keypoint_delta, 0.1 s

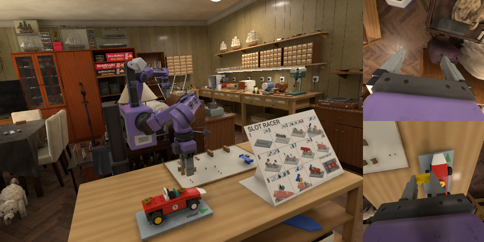R -10 361 678, 1 100 1, 40 0 -92, 33. L -156 205 1832, 0 100 0, -40 0 92, 94. Base. Camera 492, -2 24 97, 100 9 0

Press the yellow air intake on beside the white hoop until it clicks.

R453491457505501488495500508 L500500500 B500500500
